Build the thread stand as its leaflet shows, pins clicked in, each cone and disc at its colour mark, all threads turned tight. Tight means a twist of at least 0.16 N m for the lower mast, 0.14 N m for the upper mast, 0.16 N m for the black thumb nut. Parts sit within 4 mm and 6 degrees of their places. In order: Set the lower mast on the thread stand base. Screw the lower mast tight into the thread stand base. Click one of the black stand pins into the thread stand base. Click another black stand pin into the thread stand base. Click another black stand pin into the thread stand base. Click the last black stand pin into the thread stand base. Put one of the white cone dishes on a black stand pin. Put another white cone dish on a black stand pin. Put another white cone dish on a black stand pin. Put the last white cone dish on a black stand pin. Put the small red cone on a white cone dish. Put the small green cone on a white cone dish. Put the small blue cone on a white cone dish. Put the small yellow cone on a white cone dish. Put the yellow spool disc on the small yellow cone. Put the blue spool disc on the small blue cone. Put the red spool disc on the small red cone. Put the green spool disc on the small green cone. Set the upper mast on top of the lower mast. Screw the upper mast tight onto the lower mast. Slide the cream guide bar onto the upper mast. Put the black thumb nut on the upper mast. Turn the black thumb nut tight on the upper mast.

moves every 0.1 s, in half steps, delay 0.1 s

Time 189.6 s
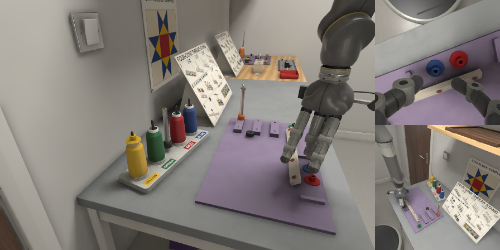C526 R580581377496600496431494428040t500467676i530625657m500531678r470622659e604415378

R499502502t500503500m500496499r500502498
R499510502t500504500m500494499
R500520500t500504500m500495500
R500528500t500504500m500496500r500503497
R500532500t500504500m500496500
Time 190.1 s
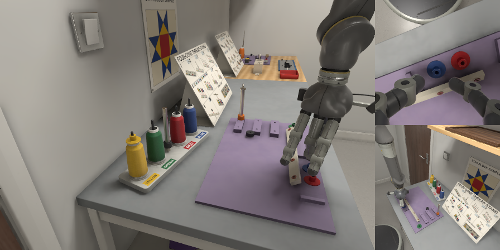C526 R580583377496600496431494428033t500470676i530625657m500526678r470621660e602417378

R501532498t500504500m500495500
R500528500t500504500
R500522500t500504500m500496500
R500514500t500504500m500495500
R500508500t500504500
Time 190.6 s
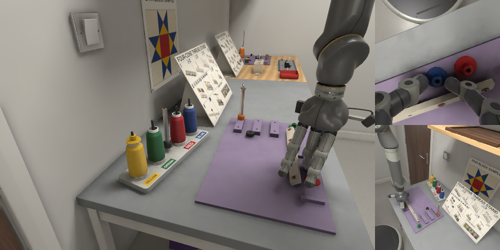C526 R580591377496600496431494428022t500475675i530625657m500521678r470621660e593424378

Rt500504500m500496500
Rt500504500m500495500
Rt500504500
Rt500504500m500501500
Rt500501499m500496498
R500498500t500505498i500495504m500490496r500501499
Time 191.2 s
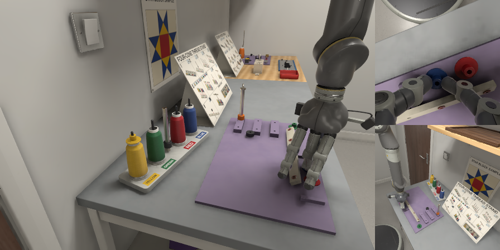C526 R580592377496600496431494428012t500480676i530625657m500516678r470621660e592425378

R497480503t500509496i500493506m500482493r500497503
R491458507500502500500t500510496i500493506m500483493r500493505
R472442521500506500500t500511496i500492506r500492506
R450436537500508500500i500492506r500492506
R431436551500508500500i500492506r500492505
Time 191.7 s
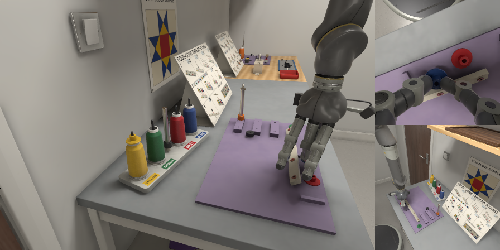C526 R577584379496600496430495429009t500481675i530617663m500514677r470614666e601418379

R419442559500510500500i500492505r500493505
R414448561498512499500i500492505r500496502
R414454561498514499500i500492505r500496502
R411456562499514502500i500492505r500500499
R408458563499514502500
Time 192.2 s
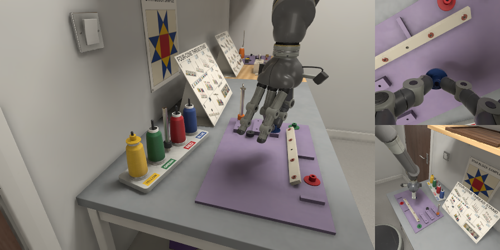C526 R555568395496600497423495437009t500481675i530605671m500514677r470604673e611417385

R410462564500514500500
R410462564500514500500e473532517
R410464564502514501500e469536517
R409464566502514501500
R409466566502512501500
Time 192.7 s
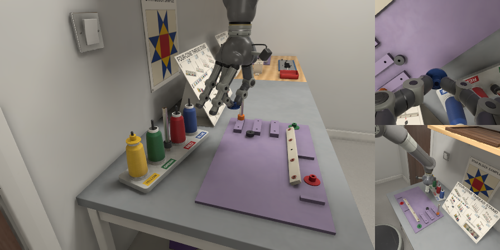C526 R530557413496600497415495448009t500481675i530599675m500514677r470601674e605425390

R409468566502512501500
R413470563501510503500
R417474558501510503500
R432480549502508501500
R448490537502504501500
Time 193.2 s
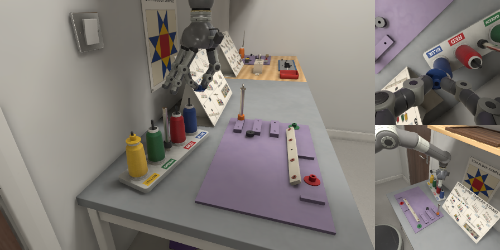C526 R506548430495600497410495458009t500481675i530599675m500514677r470601674e591441392

R471496523
R490498509
hold
hold
R502512494
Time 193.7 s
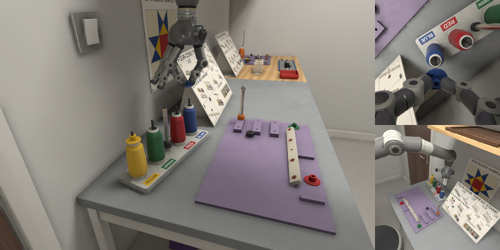C526 R498547435495600498409495459009t500481675i530599675m500514677r470601674e585450392

R504526491
R502532490
R501532492
R500526494
R501518498
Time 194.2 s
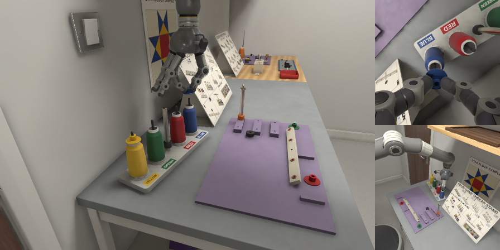C526 R499553433495600498409495459009t500481675i530599675m500514677r470601674e585451392

R500514500
R500512500
R500510500
R500508500
hold
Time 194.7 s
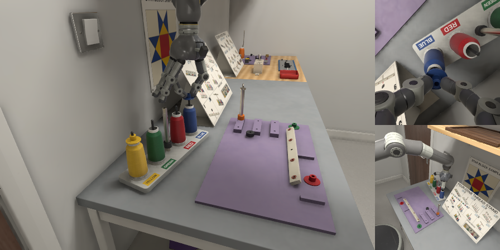C526 R499557433495600498409495459009t500481675i530599675m500514677r470601674e584452392

R500502500
hold
hold
R500508500
R500516500
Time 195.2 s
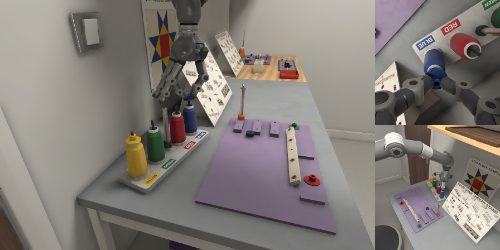C526 R499558433495600498409495459009t500481675i530599675m500514677r470601674e584453392

R500520500
R500520500
R500518500
R500512500
hold
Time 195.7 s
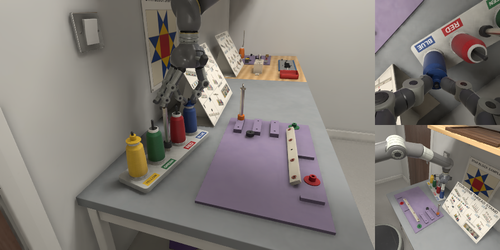C526 R499563433495600498409495459009t500481675i530599675m500514677r470601674e583456393

hold
Rt500508497m500489496r500505497
Rt500503499m500496499r500502499
Rt500499500m500501500r500500501
R500496500t500498500m500502500r500499500
R503478499t500496500m500503500
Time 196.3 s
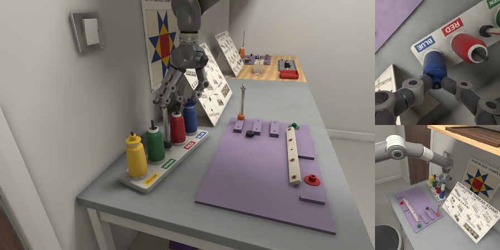C526 R499563433495600498409495459012t500480675i530599675m500516678r470601674e583456393

R507458494500498500500t500496500m500504500r500498501
R528456475500494500500t500487500i500512492m500513500r500510494
R552468454500490500500t500489500i500519488m500513500r500516489e546424498
R571486439500486500500i500519487r500518487e557418498
R582500428500482500500t500496500i500514490r500515488
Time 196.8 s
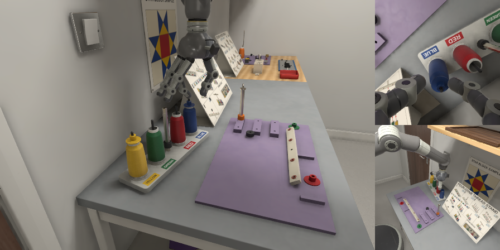C526 R507555426495600498411494454035t500469676i530613667m500528678r470611668e589443392

R584514423498480499500r500510492
R584522423499478497500i500508493r500506495
R586526423499476497500i500505496
R586526423498476499500i500504496
R586530423498476499500r500501499
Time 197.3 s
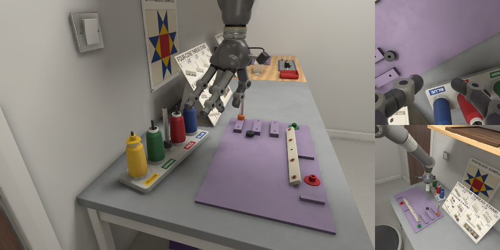C526 R531560405495600498423495437040t500467676i530623659m500530678r470624658e603425389

R584532425498476499500
R584534425499476497500
R584534425499476497500
R584536425498476499500
R583538426500478500500
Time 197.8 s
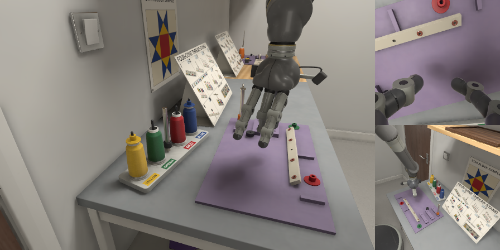C526 R554569384496600496440495420040t500467676i530624657m500530678r470624657e609417384

R580538427500482500500
R577538430499484497500
R562534446499488497500
R541530465500492500500
R520518483500496500500
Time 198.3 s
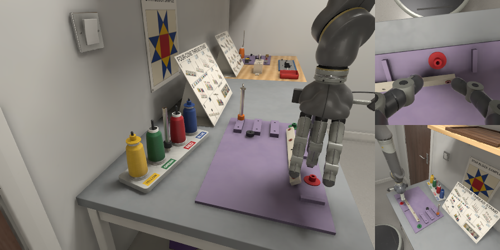C526 R574579367497600495452494412040t500467676i530624657m500530678r470624657e602414374

hold
hold
hold
R498512499t500503500m500497500
R500522500t500504500m500496500
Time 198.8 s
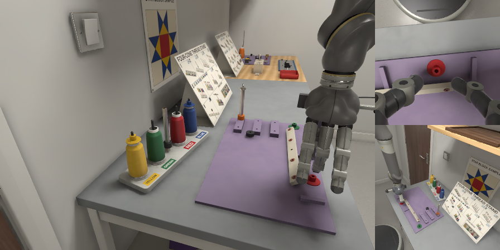C526 R575581366497600495453494412040t500467676i530624657m500530678r470624657e598415371

R500530500t500504500m500496500
R502532501t500504500m500496500
R500530500t500504500m500496500
R499526502t500504500m500496500
R500522500t500504500m500496500
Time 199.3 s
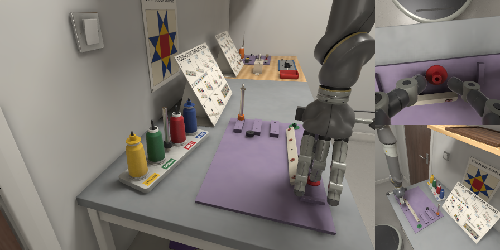C526 R575589366497600495453494412029t500472675i530624657m500525678r470624657e589421369

R500514500t500504500m500496500
R500506500t500504500m500496500
Rt500504500m500496500
R500500500t500504500m500496500
Rt500504500m500496500
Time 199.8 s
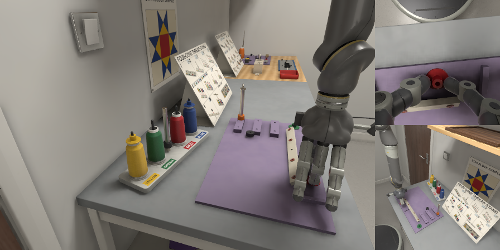C526 R575592366497600495453495412018t500478675i530624657m500519678r470624657e585424367

Rt500504500m500496500
Rt500504500m500496500
Rt500501500m500497499
Rt500505498i500496504m500491496r500496504
R502498501t500509496i500493506m500485493r500493506
R504480500500502500500t500510496i500493506m500483493r500493506
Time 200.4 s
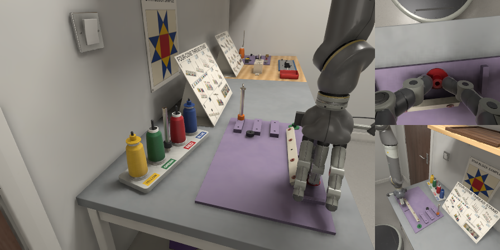C526 R575592366497600495453494412012t500481676i530624657m500516678r470624657e585424367

R506458500500504500500t500510496i500492506r500492506
R501442509500506500500i500492506r500492506
R490436520500508500500t500510496i500492506r500492506e587454536
R476434531498510499500i500492505r500492505e586462534
R452434543498514499500i500492505r500492505e575474534
